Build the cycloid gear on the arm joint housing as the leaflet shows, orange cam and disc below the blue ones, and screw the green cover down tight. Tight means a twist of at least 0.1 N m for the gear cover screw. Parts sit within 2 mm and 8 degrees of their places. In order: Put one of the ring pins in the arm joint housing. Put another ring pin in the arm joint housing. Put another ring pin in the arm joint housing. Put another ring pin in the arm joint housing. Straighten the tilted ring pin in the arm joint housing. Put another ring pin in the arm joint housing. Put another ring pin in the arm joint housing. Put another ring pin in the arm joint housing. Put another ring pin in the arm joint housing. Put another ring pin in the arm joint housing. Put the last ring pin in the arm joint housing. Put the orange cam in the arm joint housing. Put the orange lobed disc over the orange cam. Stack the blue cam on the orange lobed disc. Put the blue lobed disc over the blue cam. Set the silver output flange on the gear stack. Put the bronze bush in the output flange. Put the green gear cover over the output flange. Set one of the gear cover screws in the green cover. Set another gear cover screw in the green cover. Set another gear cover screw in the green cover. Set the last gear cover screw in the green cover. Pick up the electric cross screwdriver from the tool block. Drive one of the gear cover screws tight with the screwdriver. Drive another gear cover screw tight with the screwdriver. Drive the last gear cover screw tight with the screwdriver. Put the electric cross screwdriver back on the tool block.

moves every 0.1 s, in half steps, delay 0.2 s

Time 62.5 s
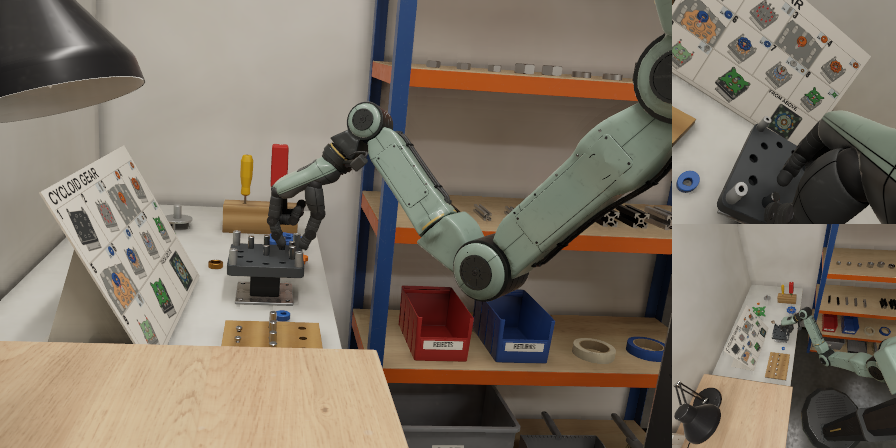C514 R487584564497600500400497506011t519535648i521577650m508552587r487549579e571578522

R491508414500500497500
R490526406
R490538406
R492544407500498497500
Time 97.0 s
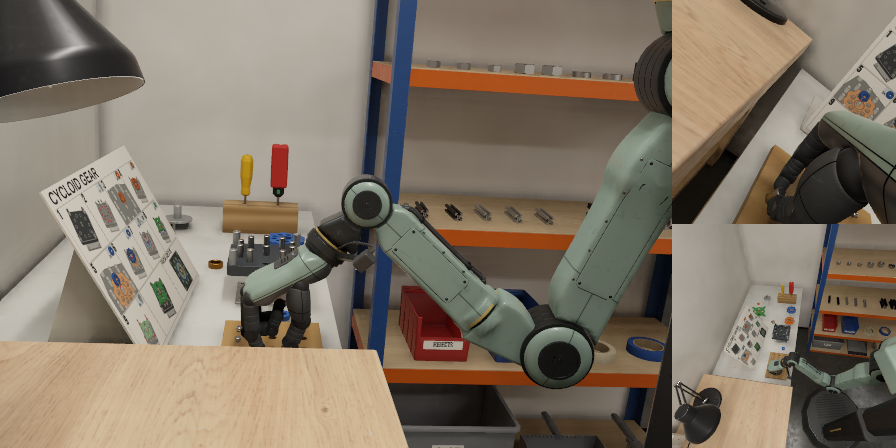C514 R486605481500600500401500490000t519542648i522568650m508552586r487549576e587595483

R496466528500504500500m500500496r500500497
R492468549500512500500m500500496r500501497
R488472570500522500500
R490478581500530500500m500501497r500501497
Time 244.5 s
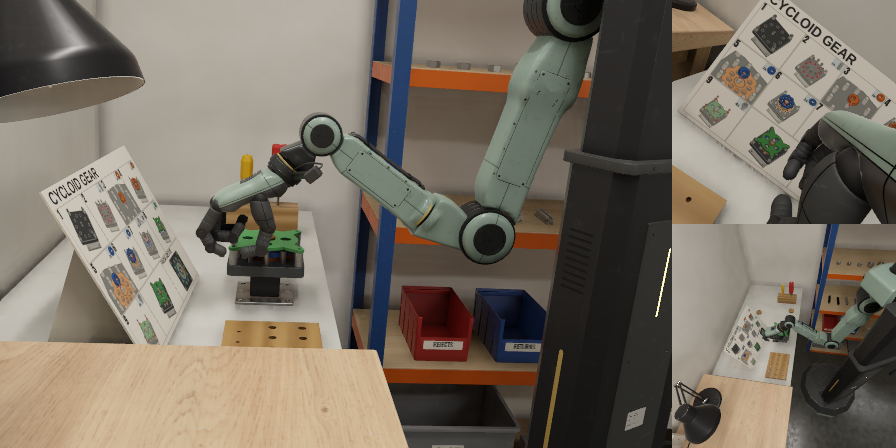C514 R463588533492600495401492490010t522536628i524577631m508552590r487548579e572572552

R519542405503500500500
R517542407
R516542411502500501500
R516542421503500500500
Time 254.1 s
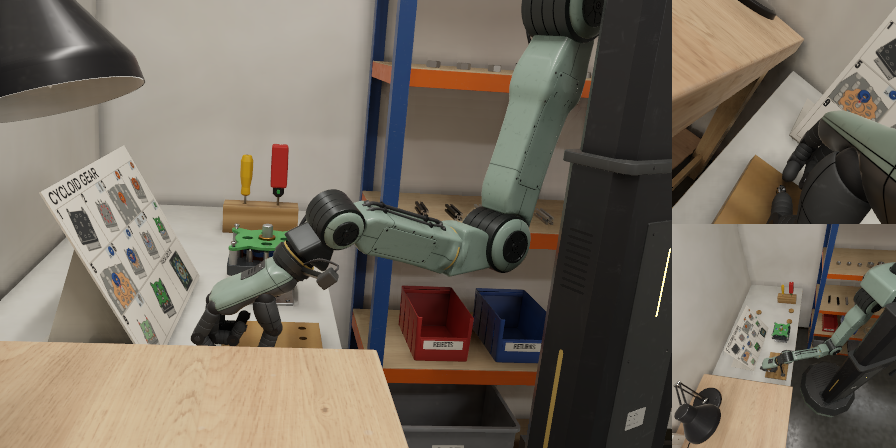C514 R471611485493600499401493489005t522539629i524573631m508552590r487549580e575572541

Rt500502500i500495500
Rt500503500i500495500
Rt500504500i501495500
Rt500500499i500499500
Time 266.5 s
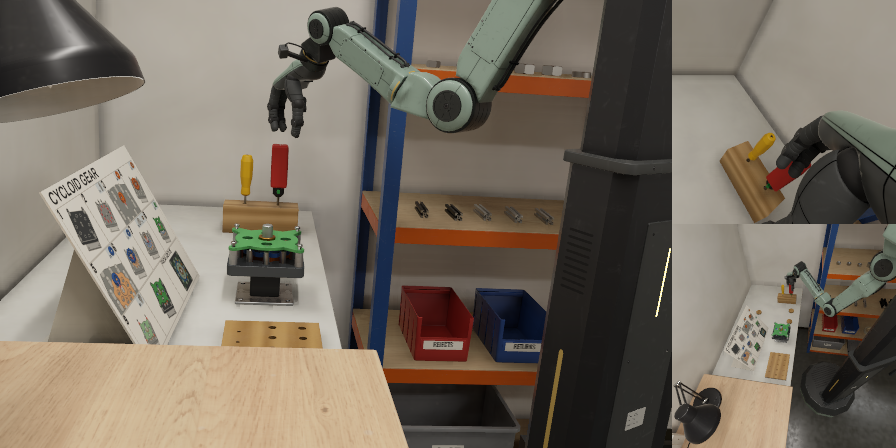C514 R475543652499600501451498587064t520515649i530597650m509597650r487549579e560519580

R486512576501536498500
R485516580500532500500
R483518583500528500500
R487522569502520501500
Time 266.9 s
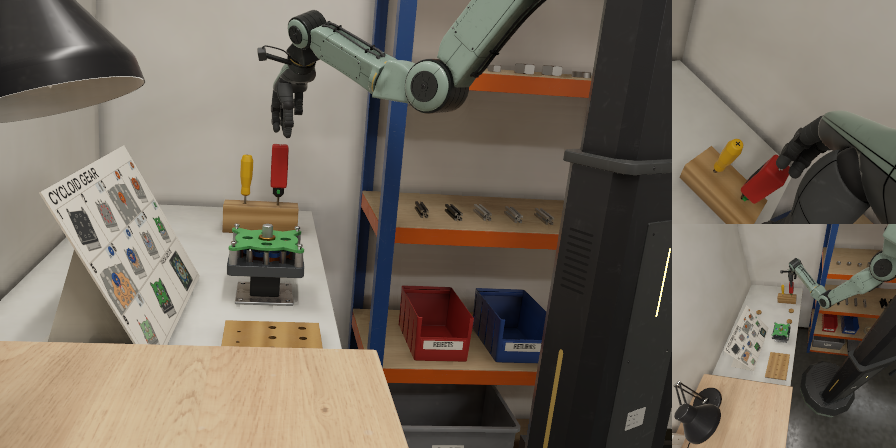C514 R472546669500600500477500597064t520515649i530598650m508597650r487549579e550511589

R491524547
R496514522
R498502506
hold
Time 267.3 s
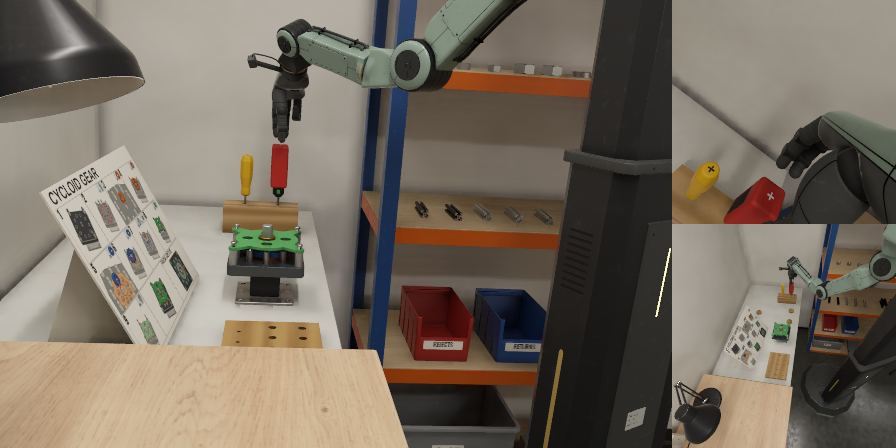C514 R469552683500600499488501599064t520515649i530598650m508597650r487549579e543502598

hold
hold
R500500500500502500500
R498510499
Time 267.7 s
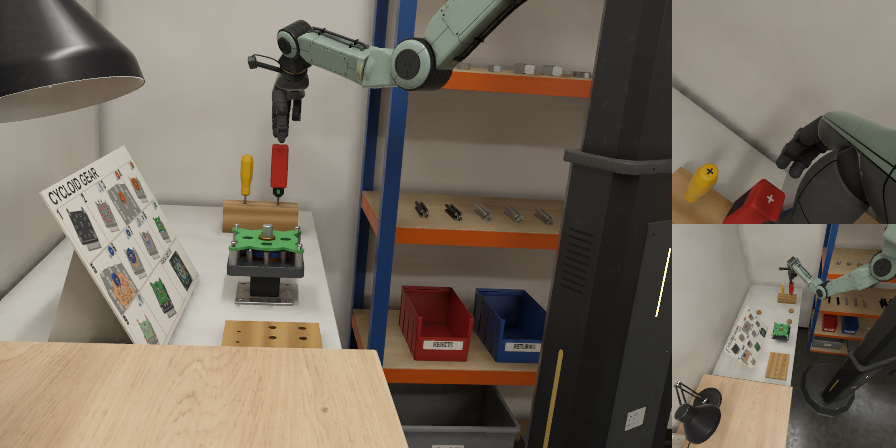C514 R469551683500600500488500599064t520515649i530598650m508597650r487549579e543502598

R498528499500502500500
R498548499500502500500
R500560500500502500500
R500562500
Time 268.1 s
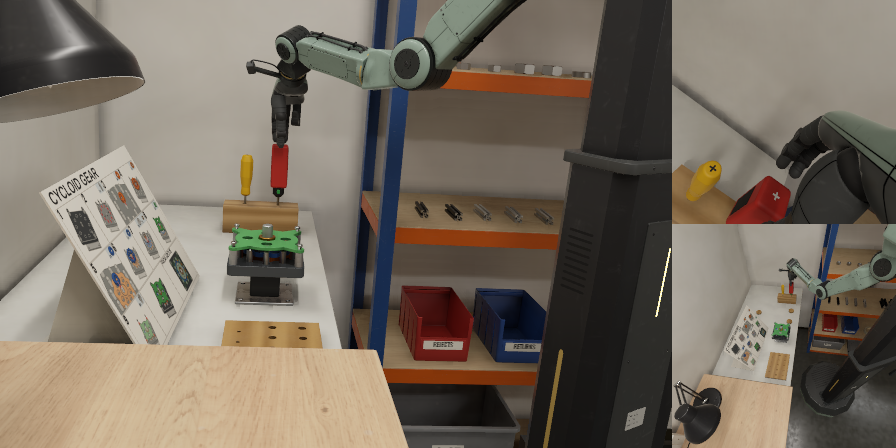C514 R469556683500600500490500599064t520515649i530598650m508597650r487549579e543502598

R500554500
R500538500
R501518498
hold
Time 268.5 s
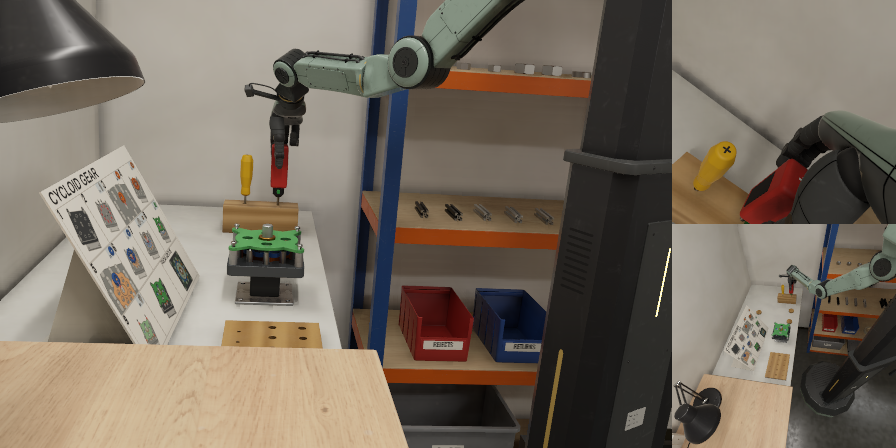C514 R469569683500600500490500600064t520515649i530598650m508597650r487549579e542501598

hold
hold
Rt500503500i500497500m500497500
R503500500t500505500i500495500m500495500
Ri500495500m500495500
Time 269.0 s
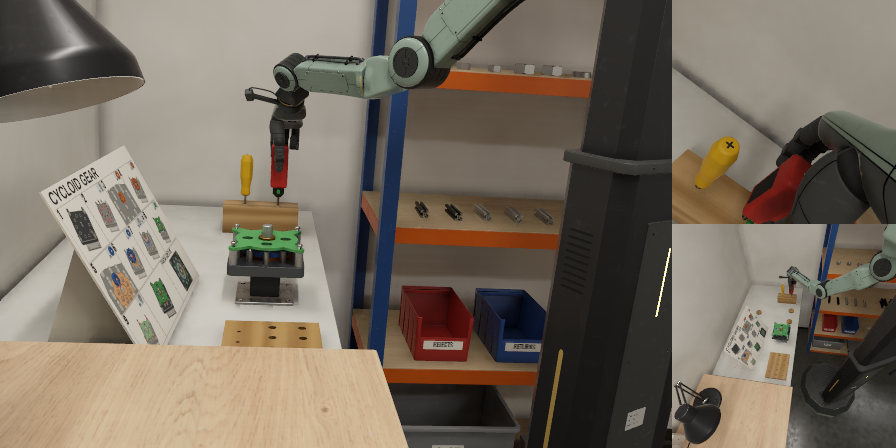C514 R469570682500600500490500600064t520515649i530598650m508597650r487549579e542501598

Rt500504500i500495500m500495500
Rt500504500i500495500m500495500
Rt500504500i500494500m500495500
Rt500504500i500494500m500495500
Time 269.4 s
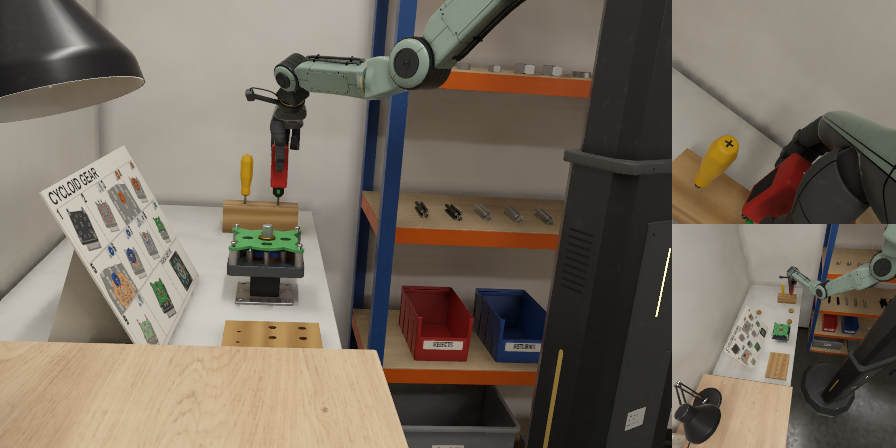C514 R469570682500600500490500600052t520520649i530591650m508591650r487549579e542501598

Rt500504500i500494500m500495500
Rt500505500i500494500m500495500
Rt500505500i500499500m500495500
Rt500506499i500497499m500498499
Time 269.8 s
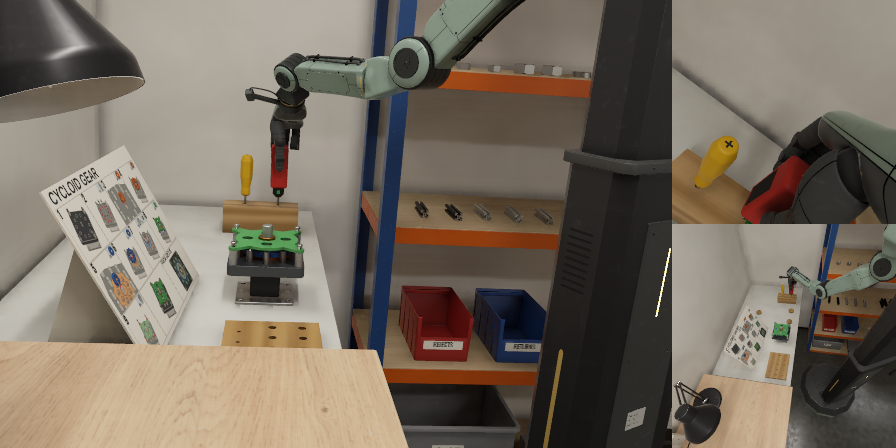C514 R469570682500600500490500600041t520525649i530584650m508585650r487549579e542501598

Rt501518496i499491498m500493497r500500497
Rt502530491i498484496m500487495r500500496
Rt503533490i498483495m500485494
Rt503533490i498481495m499483494r500500497
R500496500r500500497
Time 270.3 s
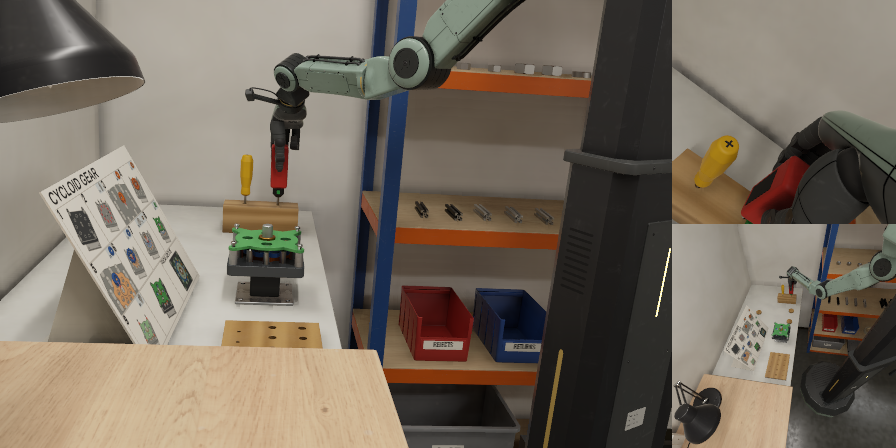C514 R469570682500600500490500600037t520528649i530583650m508583650r487549577e542501598

R500480500r500500497
R500460500r500501497
R500442500
R500434500r500501497
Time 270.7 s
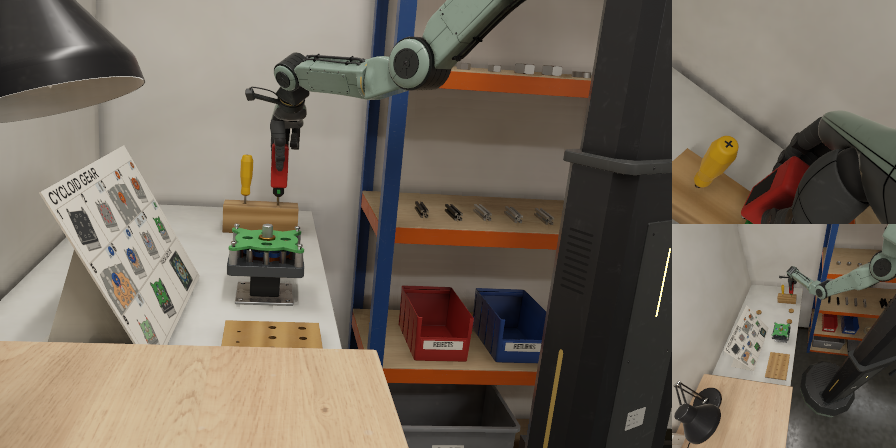C514 R469569682500600500490500600036t520528649i530582650m508583649r487549573e543502598

R501434498
R501436493r500501497
R505442468500494500500
R510448442500486500500
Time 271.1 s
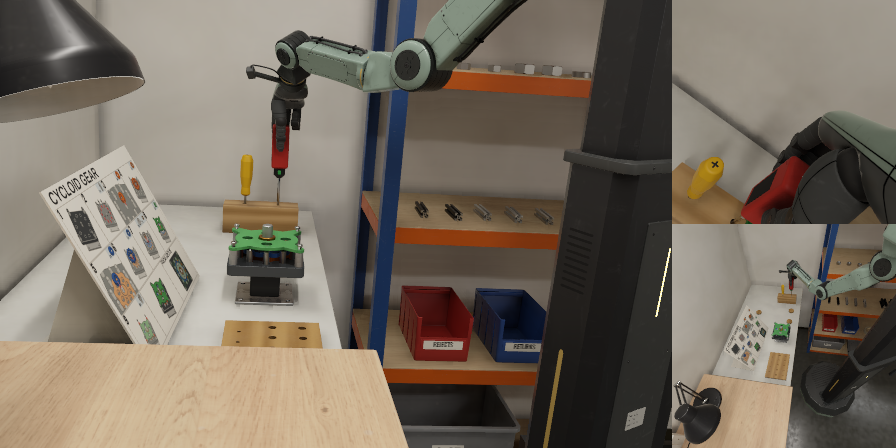C514 R469555682500600500490500600036t520527649i530582650m508582650r487550570e543502598

R517462420498476499500
R517474407498468499500
R520484404498466499500
R519488405498464499500
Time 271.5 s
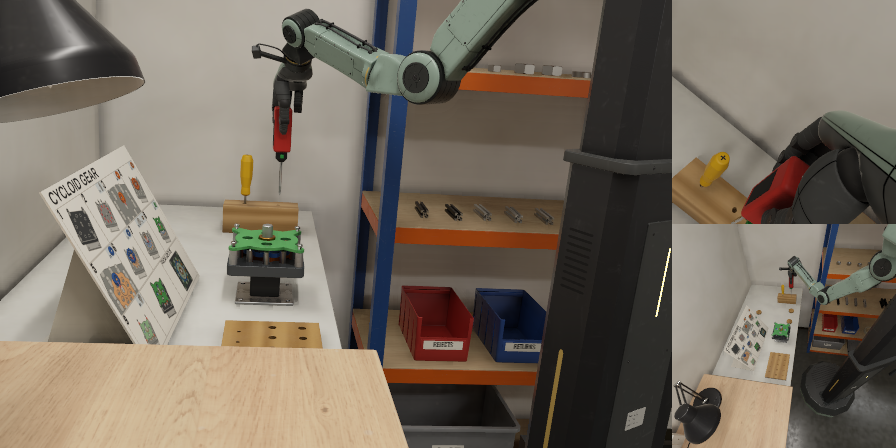C514 R471544671499600501480499598036t520527649i530582650m508582650r487551568e548509591

R517490404498462499500
R519490405498462499500
R519490405498464499500
R519490405498464499500
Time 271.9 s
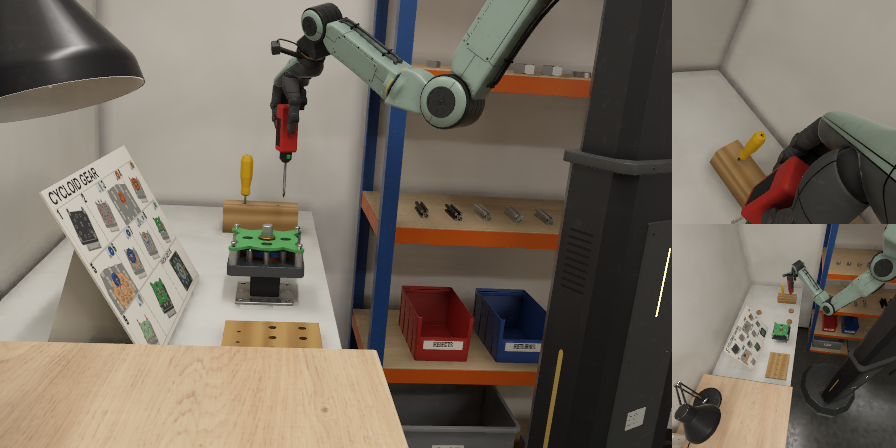C514 R475541650500600501454499589036t520527649i530582650m508582649r487551568e559518579

R517490404498462499500
R516490406497462500500
R516490406497462500500
R519490405498462499500
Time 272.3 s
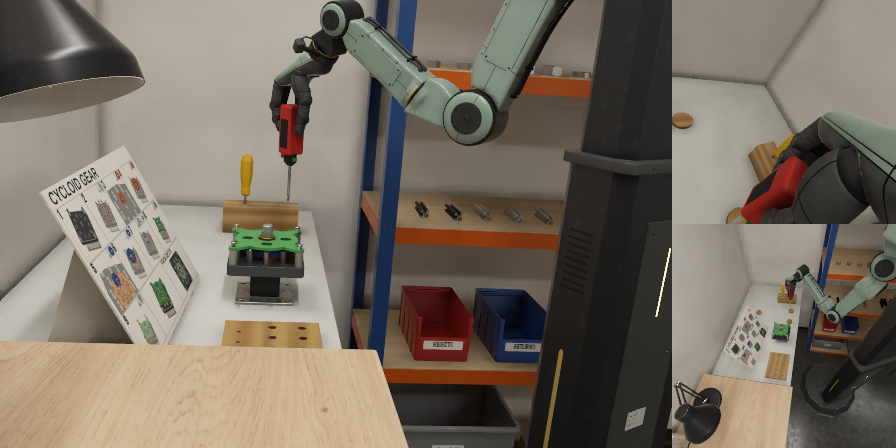C514 R479539629500600502431499573036t520527649i530582650m508582649r487551568e568523570

R519488405498462499500
R517488404497464500500
R518492402496468499500
R518494402497474498500
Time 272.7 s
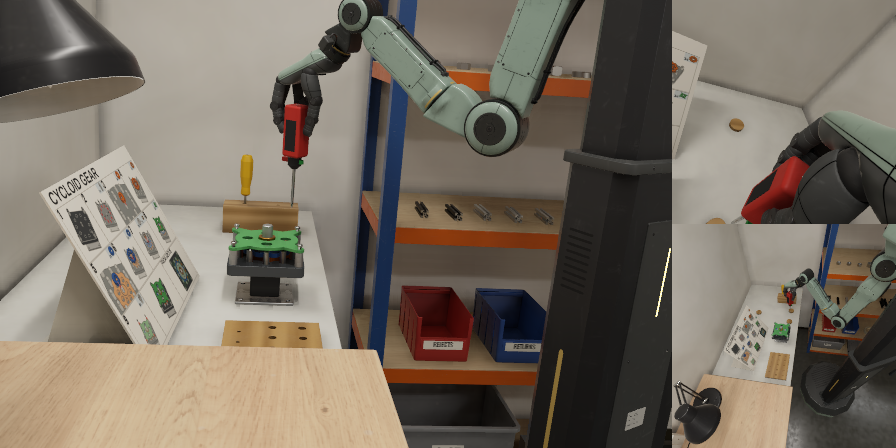C514 R483537608500600502413499550036t520527649i530582650m508582649r487551568e577526564

R515502420498484499500
R509512446
R505510474497498500500
R501502493
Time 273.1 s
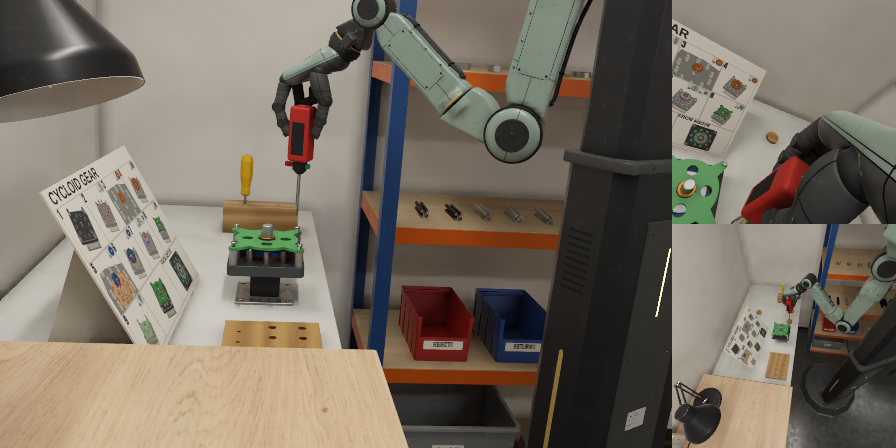C514 R487536588500600501405499533036t520527649i530582650m508582649r487551568e584528558

hold
hold
R498504499498500499500
R500508497497500498500
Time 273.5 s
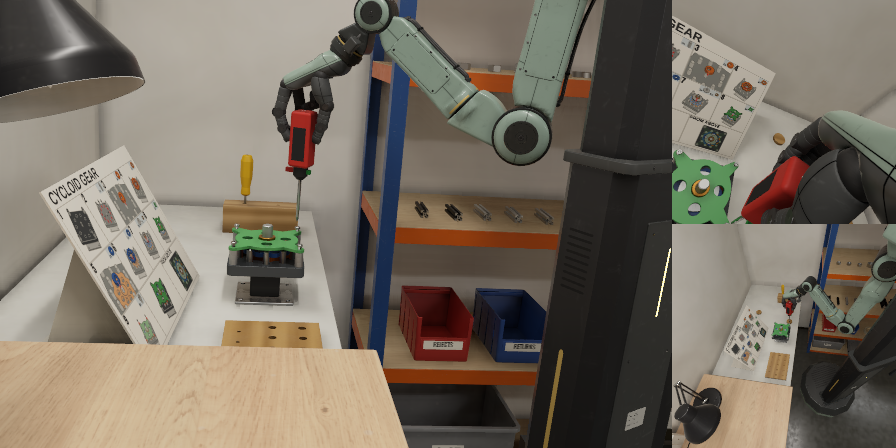C514 R487538584500600500405500532036t520527649i530582650m508582649r487551568e586528557

R498508499
R500508500
R500508500
R500508500
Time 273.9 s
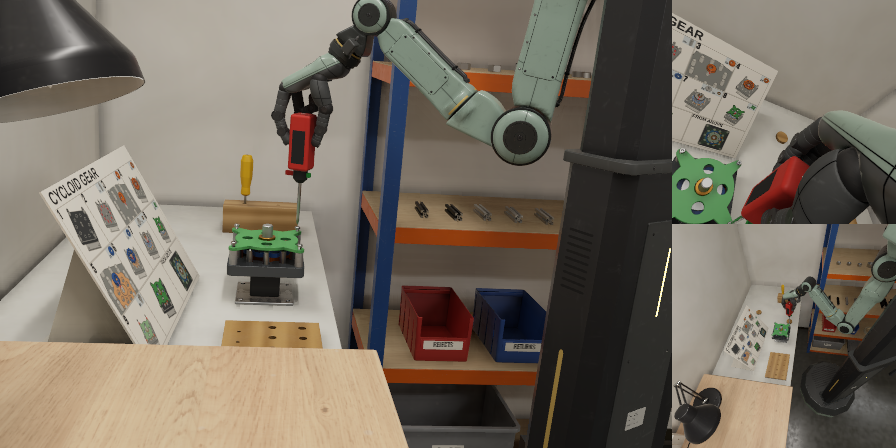C514 R487539584501600499405501532036t520527649i530582650m508582649r487551568e586528557

R501508498
R501510498
R500512500
R500514500
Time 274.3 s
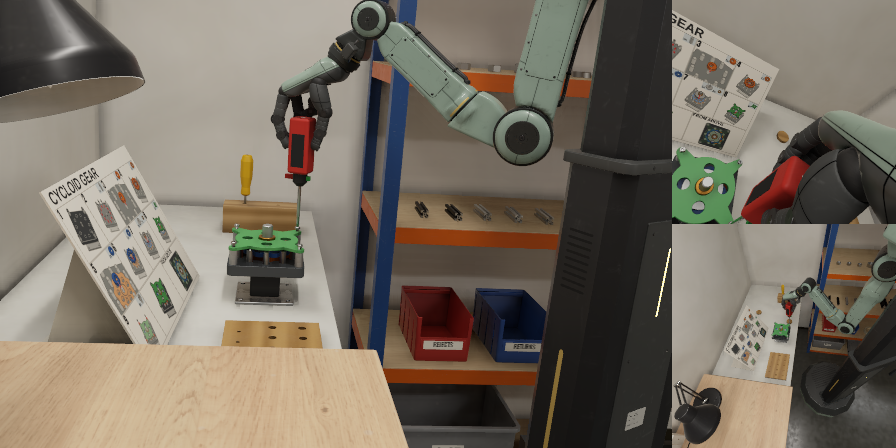C514 R487541584501600499405501532036t520527649i530582650m508582649r487551568e587528557

hold
hold
R502514501
R502516501
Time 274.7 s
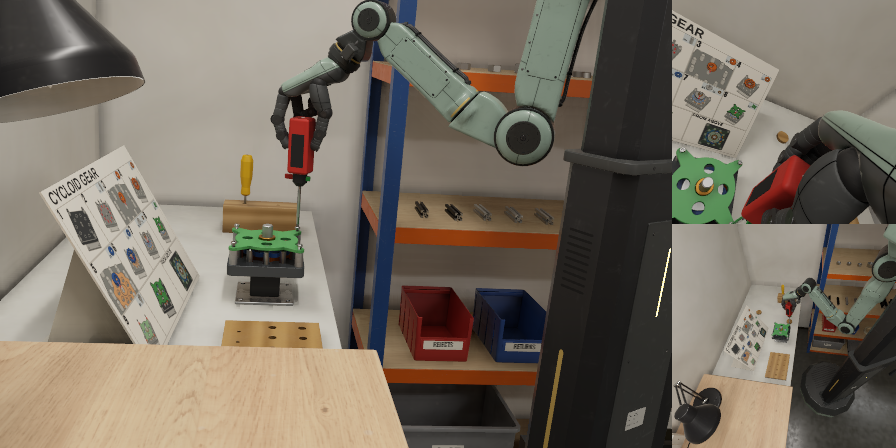C514 R487541584500600499405501532036t520528649i530582650m508582649r487551568e587528557

hold
hold
hold
R501516498
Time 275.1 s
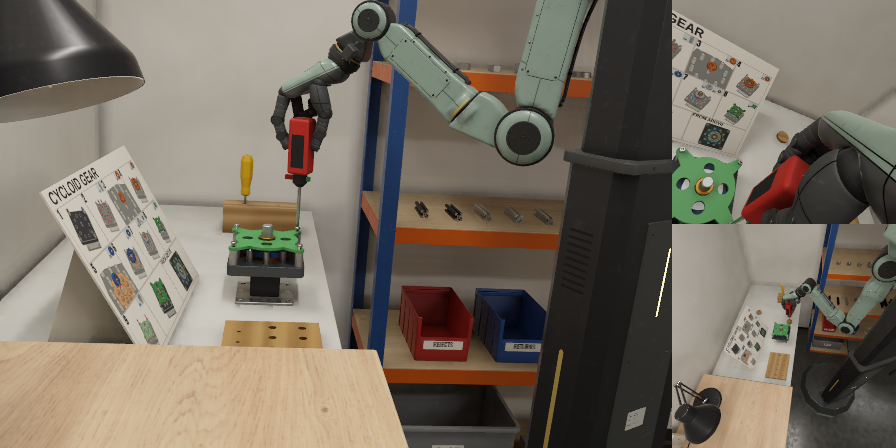C514 R487541584500600499405501532036t520528649i530582650m508582649r487551568e587528557

hold
hold
hold
hold
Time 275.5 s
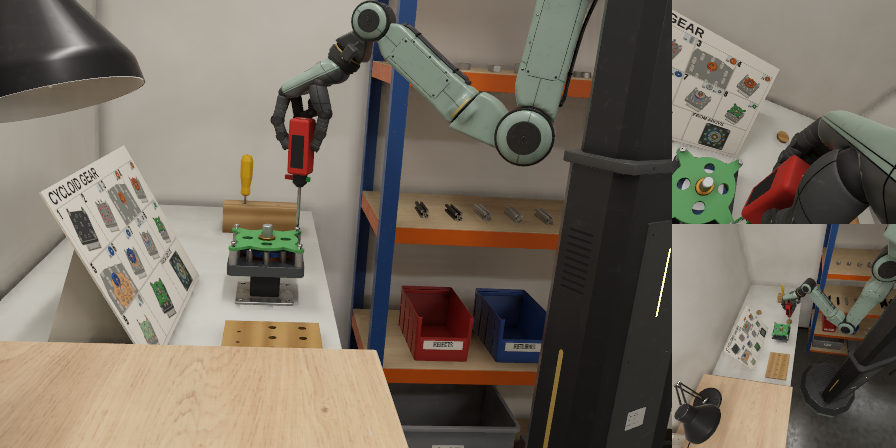C514 R487541584500600499405501532036t520528649i530582650m508582649r487551568e587528557

hold
hold
hold
hold
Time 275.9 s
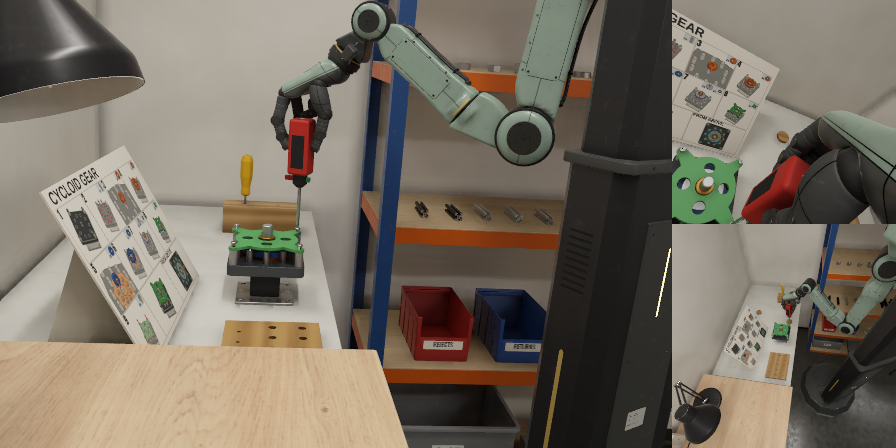C514 R487542584500600499405501532036t520528649i530582650m508582649r487551568e587528557

hold
hold
hold
hold
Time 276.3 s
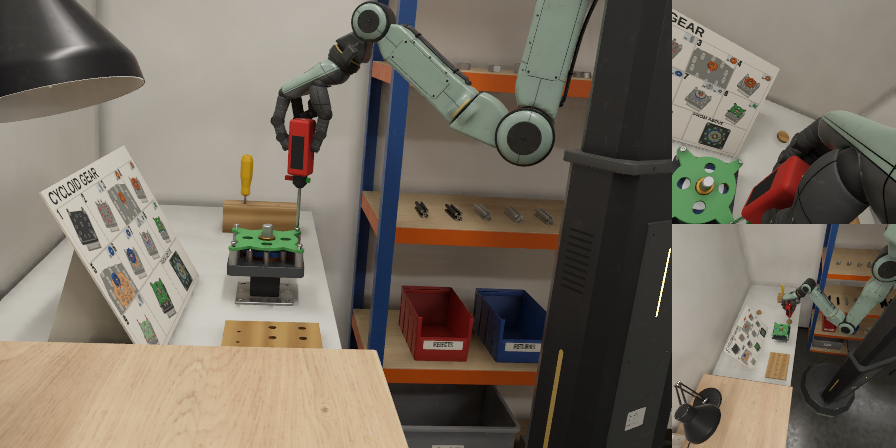C514 R487542584500600499405501532036t520528649i530582650m508582649r487551568e587528557

hold
Rm500485495r500501500
hold
hold
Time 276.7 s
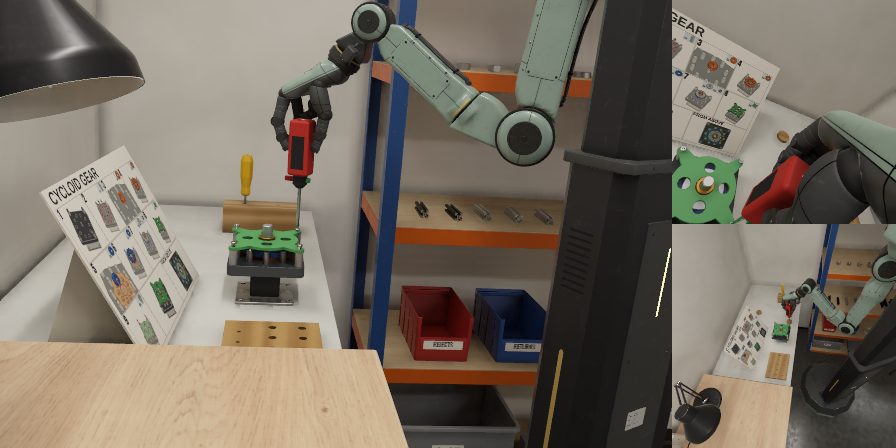C514 R487542584501600499405501532036t520528649i530582650m508582649r487551568e587528557

hold
hold
hold
hold
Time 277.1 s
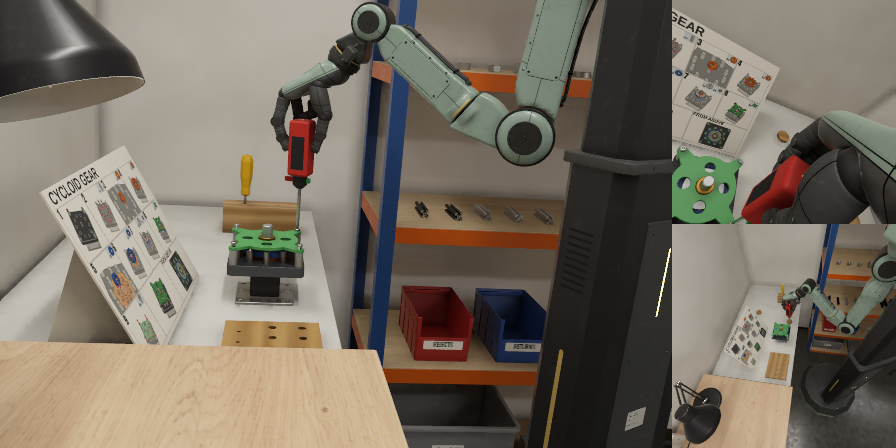C514 R487542584501600499405501532036t520528649i531582650m508583650r487552568e587528557

hold
hold
hold
hold
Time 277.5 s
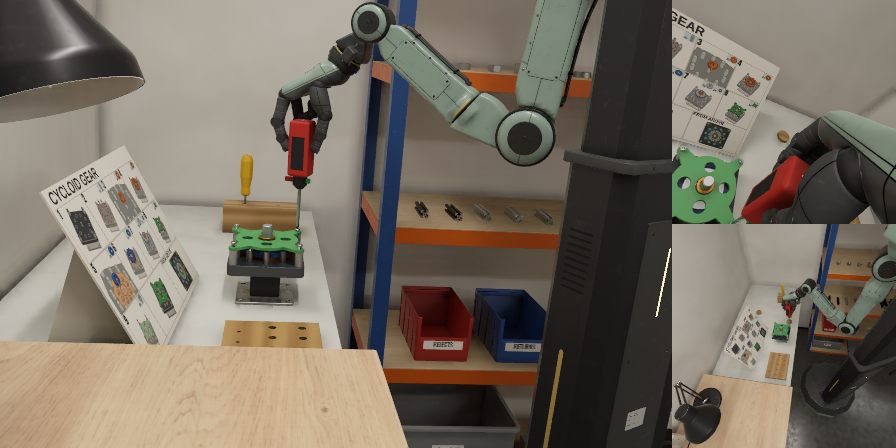C514 R487542584501600499405501532036t520528649i531582650m508583650r487552568e587528557

hold
hold
hold
hold
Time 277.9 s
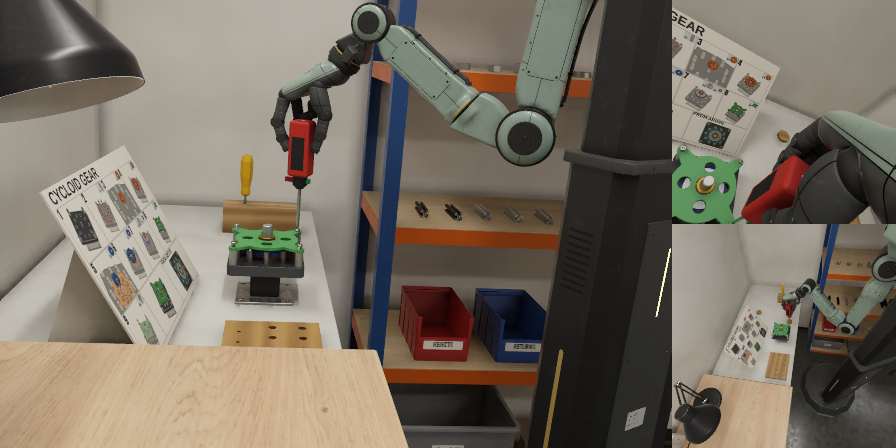C514 R487542584501600499405501532036t520528649i531582650m508583650r487552568e587528557

Rt505533490
hold
Rt507533489
hold
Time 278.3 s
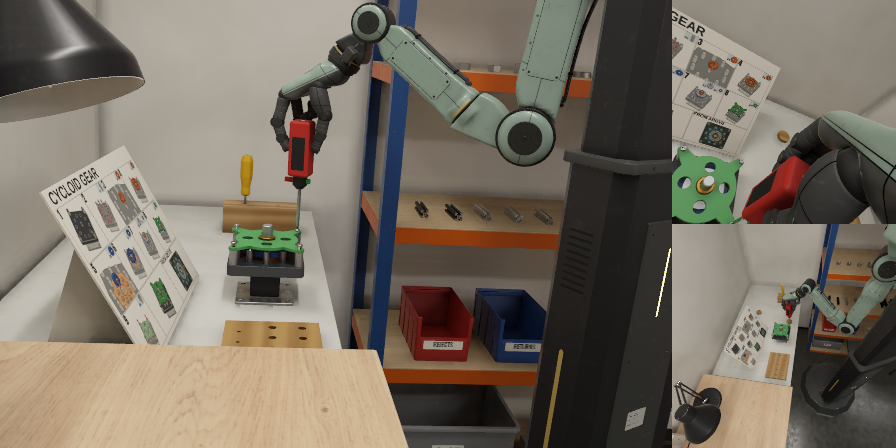C514 R487542584501600499405501531036t518528649i531582650m509583650r487552568e587528557

Rt510533490m498483494
Rt513534490i498485495m498482494
hold
R502508504t519534490
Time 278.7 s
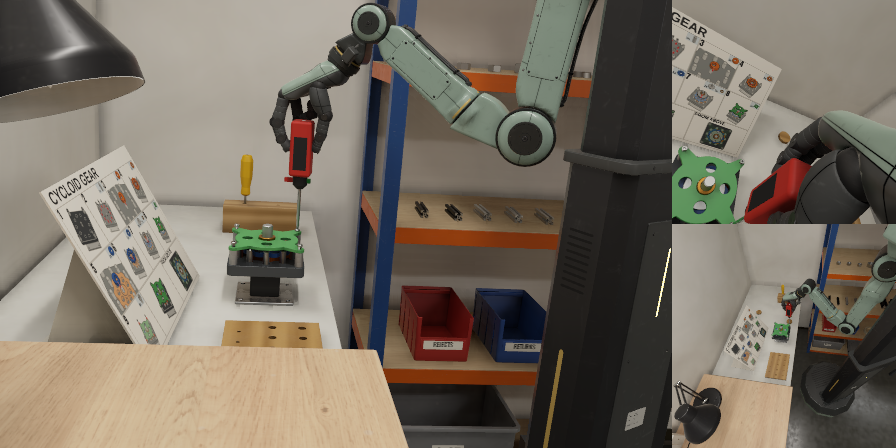C514 R487542583500600499405501531035t512528648i531579650m509584650r487552568e588528557

R502508504500504497500
Rt521535489m497481493
hold
Rt522535489
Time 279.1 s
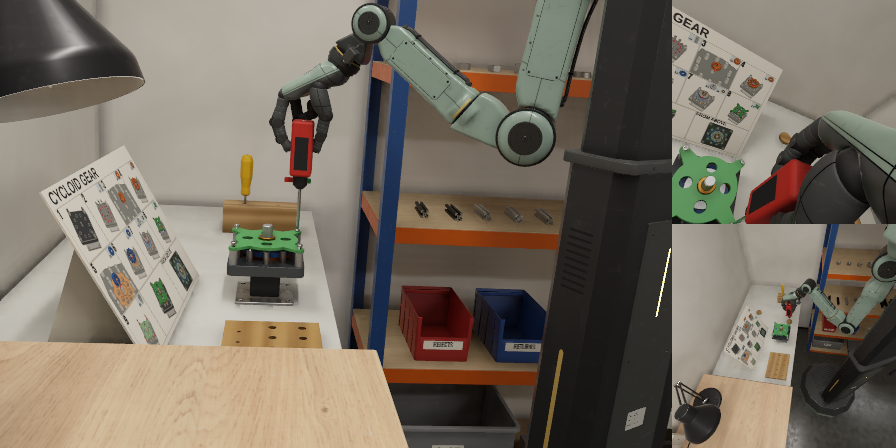C514 R487542584500600499404501529035t511528648i531579649m510585650r487552568e587528557

R502506501501504498500t523532491i497488497m498484495
R502502501500494500500t520524495i498492498m498487497r500500499
R502500501498484499500t516518497i498494499m498490498
R502500501500478497500t513513498i498495499m499492498
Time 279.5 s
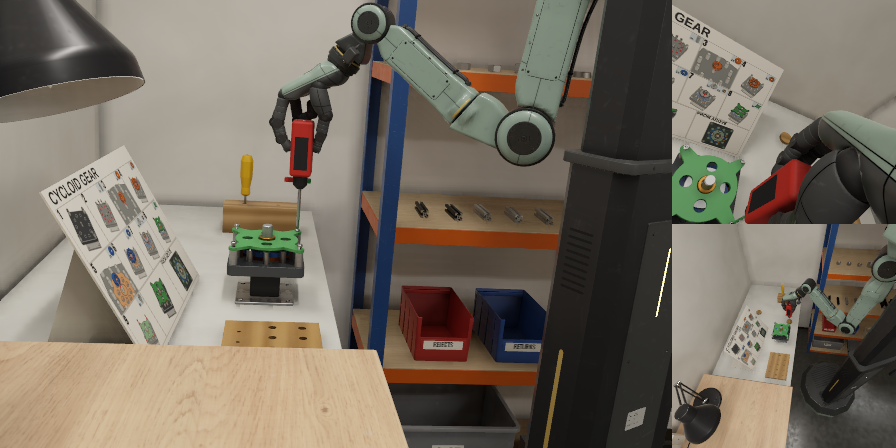C514 R487542584501600499404501528035t512527648i531579650m509585650r487552568e587528557

R500500500501478498500t510511499i499496499m499494498
R501500498500478500500t507509499i499497499
R501500498500478500500t505507499i500497499m500496499r500500501
R500500500500488500500t503506499m500497499r500499503
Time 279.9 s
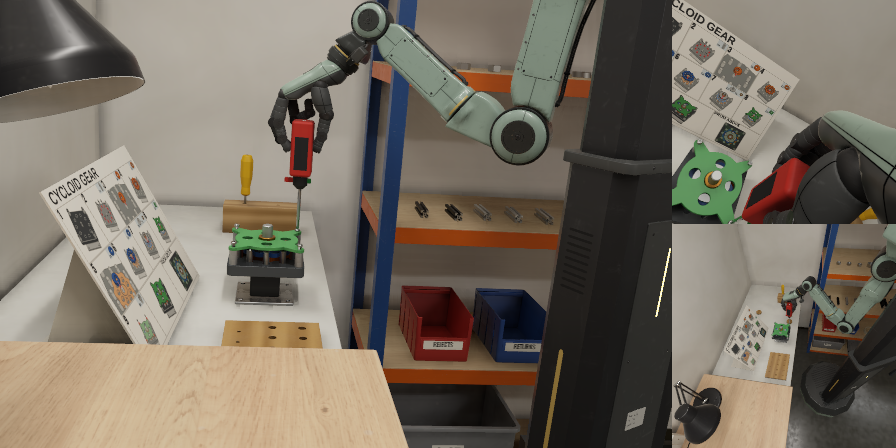C514 R487542584501600500401501511038t518526649i530581650m508583650r487552567e586528558

Ri500496499r500499504
Rt500505499m500498499r500499504
Ri500497499r500499503
Rt500508498i499495499m500497499r500499503
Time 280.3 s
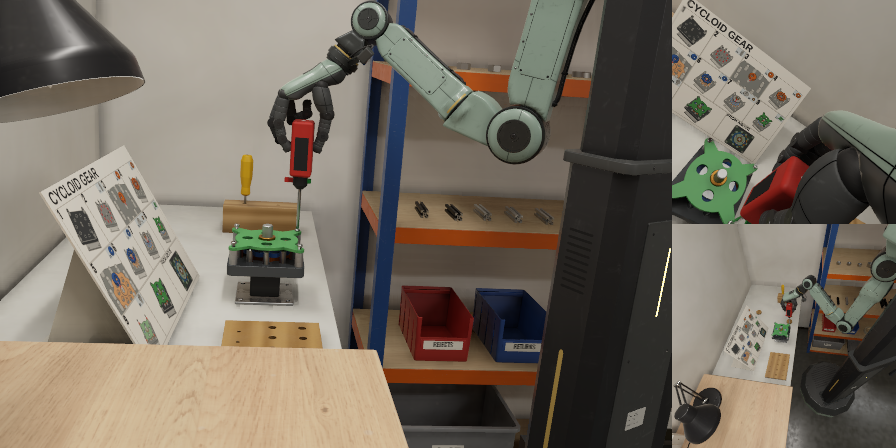C514 R487542584501600500400501500038t521525649i531583650m508583650r487551570e585528559

Rt501519496i499491498m500493498
R500498500t502530492i498485496m500487496r500500499
R500488500t503535490i498482495m499485495r500501497
R500476500m499484495
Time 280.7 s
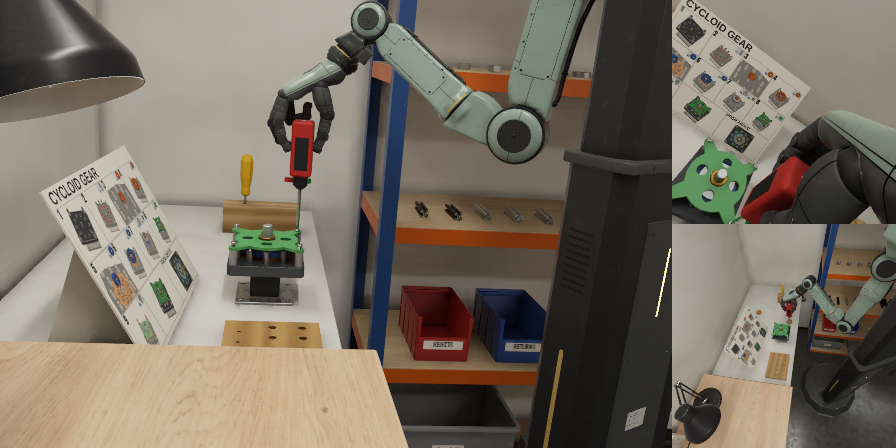C514 R487542584501600500400501501038t520526649i531582650m508583649r487549573e585528559

R497462495r500501497
R488456486500504500500r500501497
R470458467500510500500
R456464445498516499500
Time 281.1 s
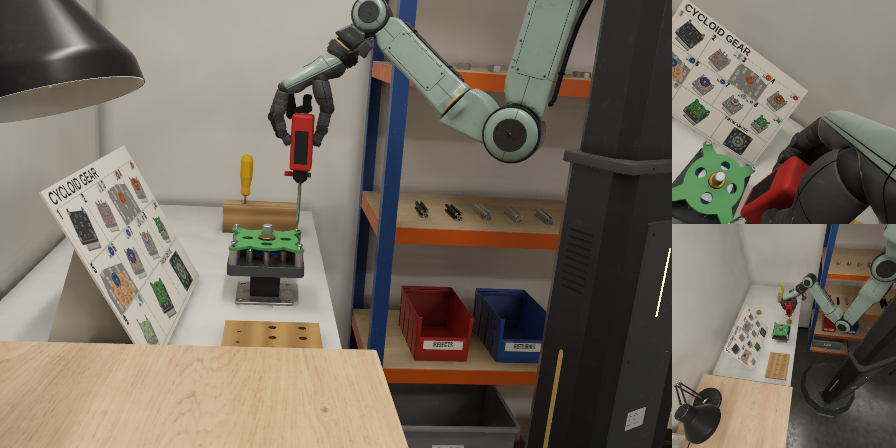C514 R487538583501600500400501501036t520527649i531582650m508582650r487551570e582527560

R446474432498520499500
R442486429500520500500
R440496427502520501500
R443502427500520503500
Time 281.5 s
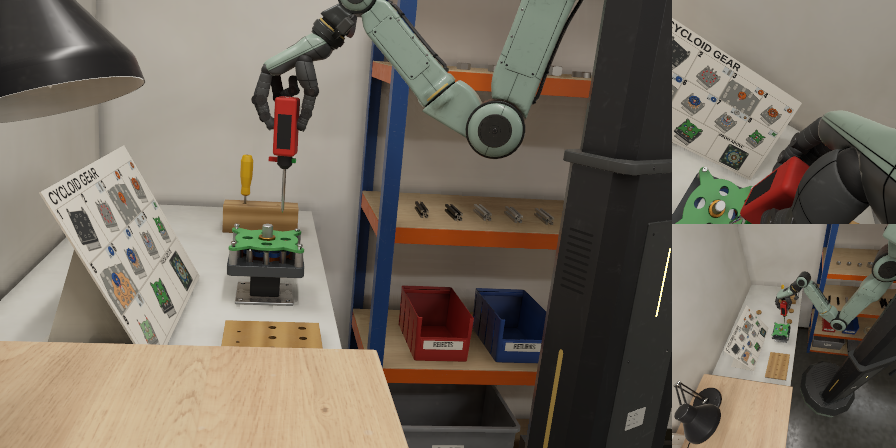C514 R478530573502600499401502512036t520527649i531582650m508582650r487551568e573526559

R445512431499518502500
R453522440499514502500
R470528461499508502500
R486530482
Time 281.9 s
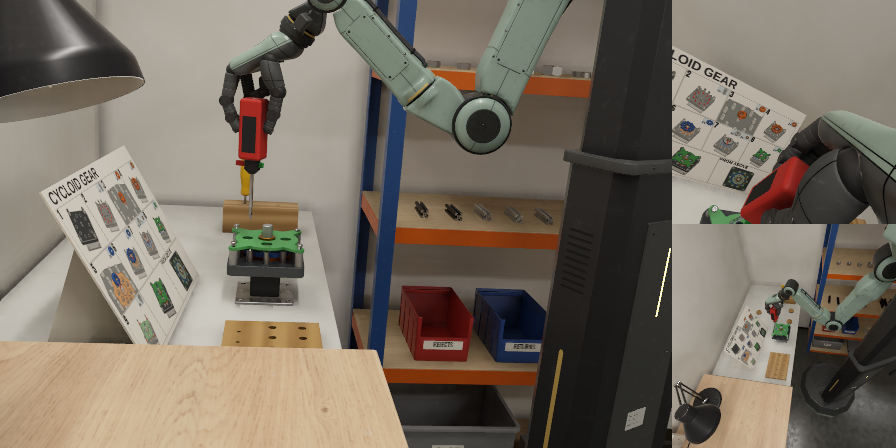C514 R465532557502600499404502527036t520527649i531582650m508582650r487551568e564523554

R495516496
hold
hold
R503498500500502500500
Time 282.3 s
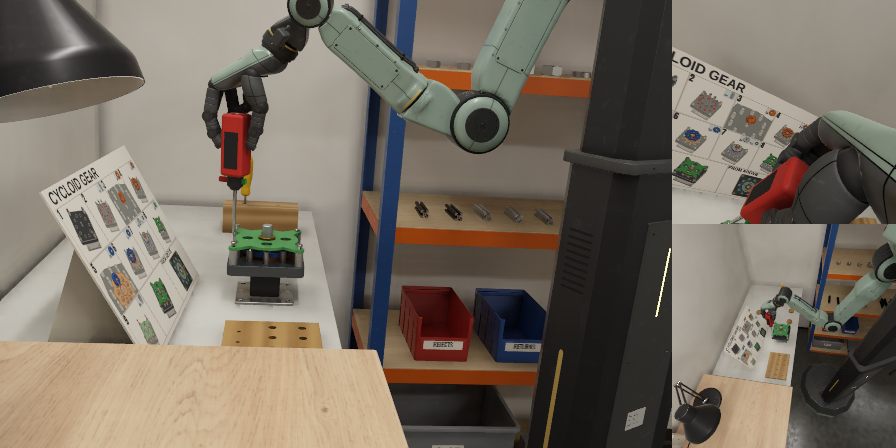C514 R460537551502600499405502531036t520527649i531582650m508582650r487551568e563523552

hold
hold
hold
hold
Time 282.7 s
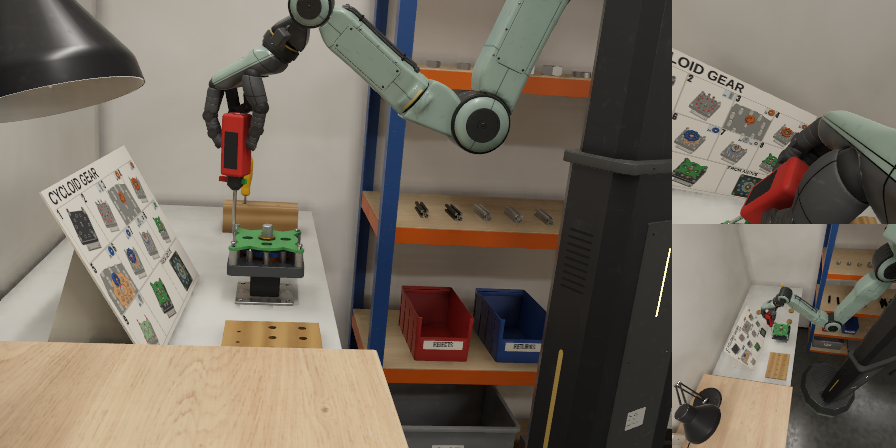C514 R460537551501600499405502532036t520527649i531582650m508582650r487551568e564523552

R500498503
hold
hold
hold
R501502498503500500500
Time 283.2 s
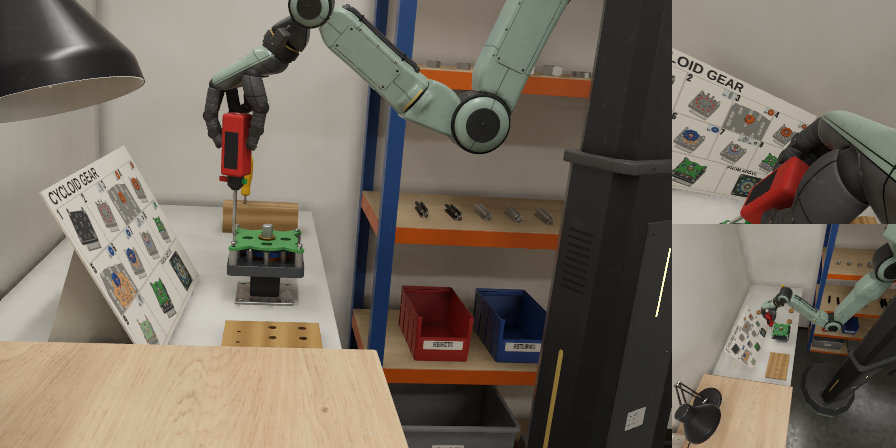C514 R460537551501600499405502532036t520527649i531582650m508582650r487551568e564523552

R501508496
R501510496503500500500
R500508500
R502508501
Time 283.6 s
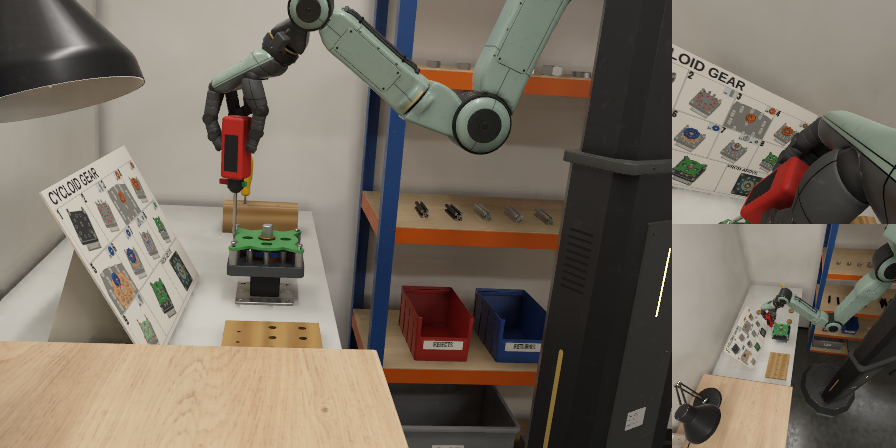C514 R460539551502600500405502532036t520527649i531582650m508582650r487551568e564523552

R502508501
R500508500
R501510498
R501512498
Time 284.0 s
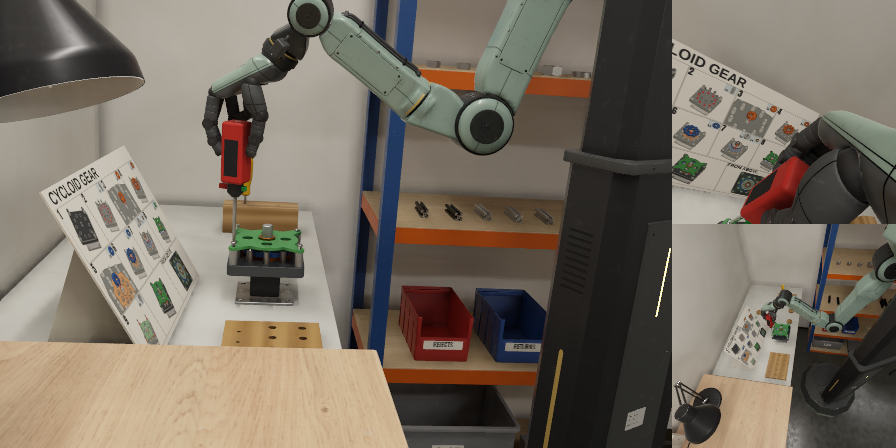C514 R460541551501600501405501532036t520527649i531582650m508582650r487551568e565524552

R502514501
hold
R502514501
hold
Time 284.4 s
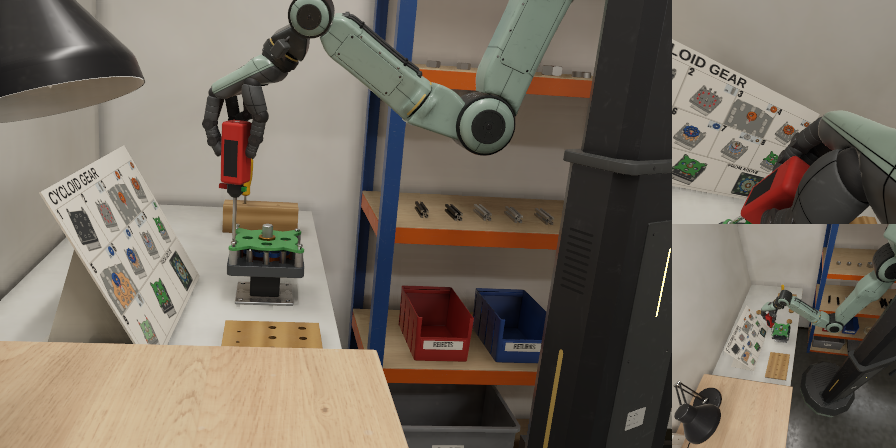C514 R460541551501600501405501532036t520527649i531582650m508582650r487551568e565524552

hold
R501516498
hold
hold
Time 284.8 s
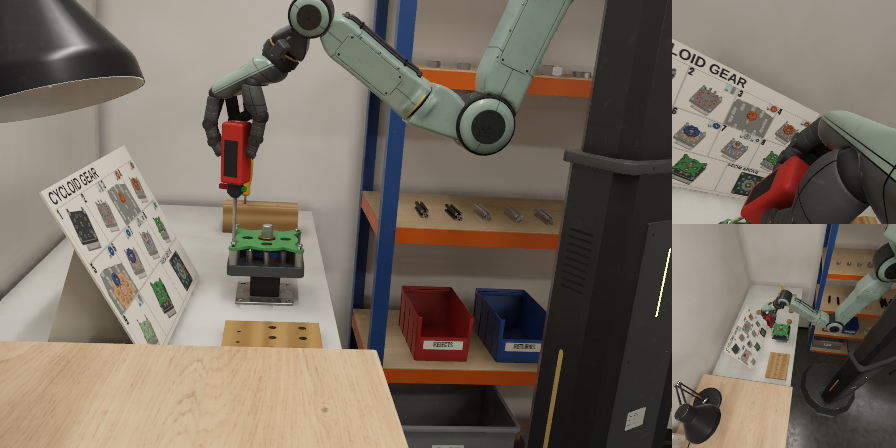C514 R460541551501600501405501532036t520527649i531582650m508582650r487551568e565524552

hold
R502516501
hold
hold
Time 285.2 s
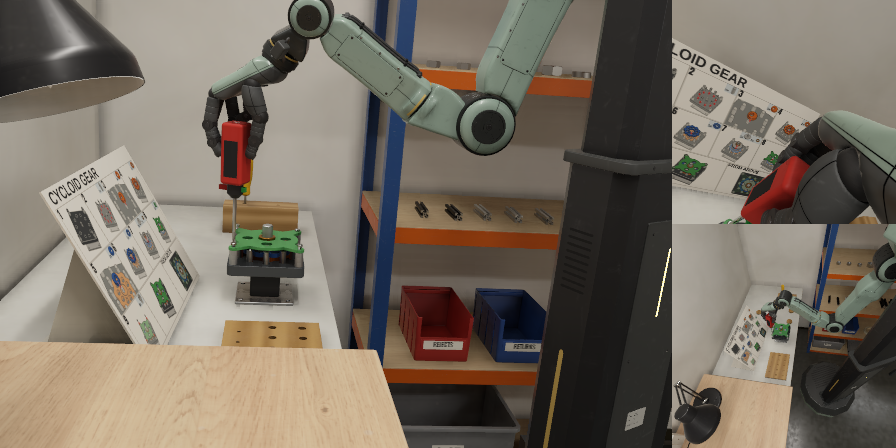C514 R460541551501600501405501532036t520527649i531582650m508582650r487551568e565524552

hold
hold
hold
hold
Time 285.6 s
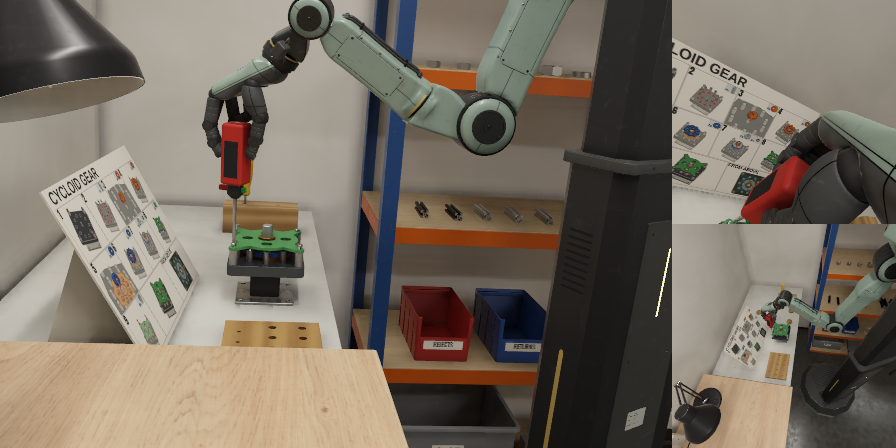C514 R460541551501600501405501532036t520527649i531582650m508582650r487551568e566524552

hold
hold
hold
hold
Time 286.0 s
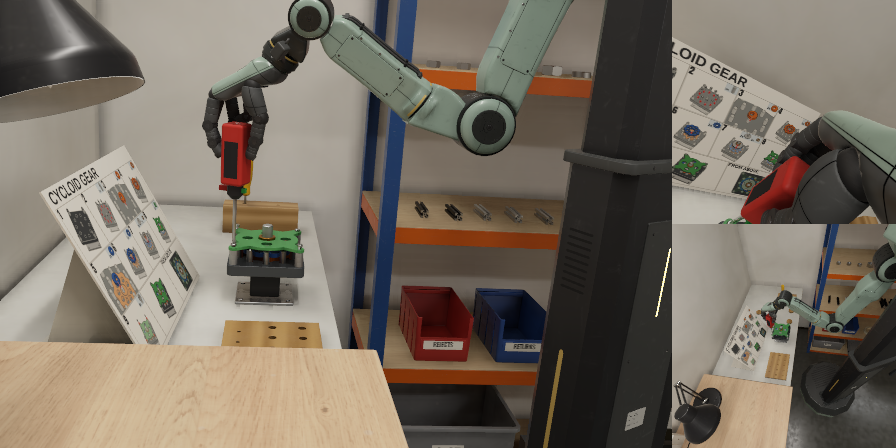C514 R460542551501600501405501532036t520527649i531582650m508582650r487551568e566524552

hold
hold
hold
hold
